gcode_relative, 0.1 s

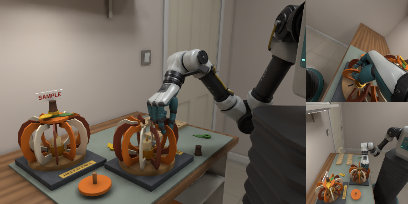R 369 -161 162, -8 17 -98, 68 73 7, 7, tips 15 32 124, 16 62 126, 6 45 71, -10 41 64, -22 39 58. Base. Camera 403 521 422, 1 -97 -25, -100 -1 1

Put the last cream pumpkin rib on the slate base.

G91 G1 X0.7 Y-0.2 Z3.7 A0.0 B0.0 C0.0 S7.3
M100 (ring) 0.0 0.1 1.5
